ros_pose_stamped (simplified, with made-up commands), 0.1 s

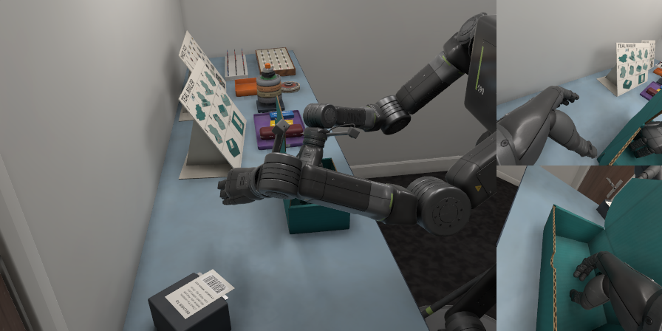R 486 -20 917, 0 -1 -100, 46 89 -1, 24, tips 15 27 124, 24 66 125, 6 67 125, -9 40 66, -21 39 59. L 627 170 1072, -18 -69 -71, -97 26 0, 96, tips 15 12 123, 21 -104 125, 4 -106 126, -13 -106 122, -28 -103 103. Base. Camera 558 1051 1617, 8 -87 -48, -100 -4 -8
right_pose: {position: {x: 0.4861, y: -0.0202, z: 0.9174}, orientation: {x: 0.238, y: 0.971, z: -0.004, w: 0.000}}
right_gripper: {position: 0.0244}
right_thumb: {thumb_x: 0.0154, thumb_y: 0.0272, thumb_z: 0.1242}
right_index: {index_x: 0.0237, index_y: 0.0662, index_z: 0.1252}
right_middle: {middle_x: 0.0060, middle_y: 0.0670, middle_z: 0.1253}
right_ring: {ring_x: -0.0095, ring_y: 0.0401, ring_z: 0.0660}
right_little: {little_x: -0.0210, little_y: 0.0389, little_z: 0.0594}
left_pose: {position: {x: 0.6265, y: 0.1702, z: 1.0722}, orientation: {x: 0.562, y: -0.733, z: 0.234, w: 0.304}}
left_gripper: {position: 0.0960}
left_thumb: {thumb_x: 0.0148, thumb_y: 0.0116, thumb_z: 0.1229}
left_index: {index_x: 0.0208, index_y: -0.1045, index_z: 0.1246}
left_middle: {middle_x: 0.0042, middle_y: -0.1059, middle_z: 0.1256}
left_ring: {ring_x: -0.0128, ring_y: -0.1064, ring_z: 0.1221}
left_little: {little_x: -0.0278, little_y: -0.1026, little_z: 0.1032}
base: {forward: 0.0000, left: 0.0000, turn_left: 0.000}

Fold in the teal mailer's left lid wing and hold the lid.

right_pose: {position: {x: 0.4826, y: -0.0236, z: 0.9026}, orientation: {x: 0.239, y: 0.971, z: -0.017, w: -0.005}}
right_gripper: {position: 0.0311}
right_thumb: {thumb_x: 0.0151, thumb_y: 0.0272, thumb_z: 0.1243}
right_index: {index_x: 0.0246, index_y: 0.0785, index_z: 0.1271}
right_middle: {middle_x: 0.0059, middle_y: 0.0663, middle_z: 0.1261}
right_ring: {ring_x: -0.0095, ring_y: 0.0401, ring_z: 0.0661}
right_little: {little_x: -0.0207, little_y: 0.0386, little_z: 0.0591}
left_pose: {position: {x: 0.6051, y: 0.1626, z: 1.0541}, orientation: {x: 0.560, y: -0.731, z: 0.238, w: 0.310}}
left_gripper: {position: 0.0770}
left_thumb: {thumb_x: 0.0148, thumb_y: -0.0042, thumb_z: 0.1246}
left_index: {index_x: 0.0208, index_y: -0.0938, index_z: 0.1254}
left_middle: {middle_x: 0.0043, middle_y: -0.0950, middle_z: 0.1256}
left_ring: {ring_x: -0.0127, ring_y: -0.0955, ring_z: 0.1216}
left_little: {little_x: -0.0277, little_y: -0.0931, little_z: 0.1080}
